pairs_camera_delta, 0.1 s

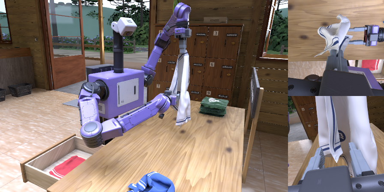R 163 0 1146, 41 -18 89, 91 14 -39, 52. L 218 -251 1132, 6 97 22, -62 21 -76, 2. Base. Camera 1414, 2 -96 -29

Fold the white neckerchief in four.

R: position x=+0 y=+0 z=+2 rotation rx=+0.0 ry=+0.1 rz=+0.0 | L: position x=-1 y=+0 z=-1 rotation rx=+0.0 ry=+0.0 rz=-0.1 grip=-2 | base forward=+0 left=+0 turn_left=+0.0
